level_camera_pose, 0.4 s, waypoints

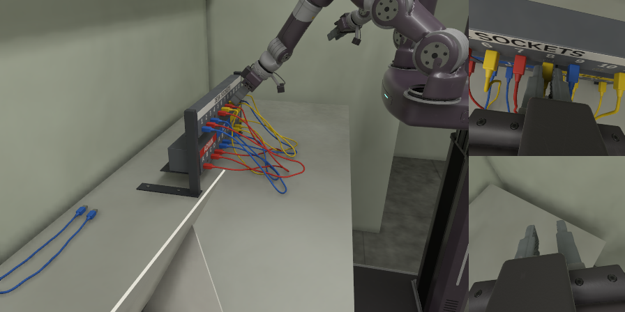R 424 203 1679, -37 53 76, 90 0 44, 28. L 3 356 1254, -63 76 18, 26 0 96, 14. Base. Camera 563, 0 41 91, 100 1 0
R606551670463553576590500544028 L501589563437576518526500596014 B500500500

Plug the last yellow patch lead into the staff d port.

L498589564436574518526499597000
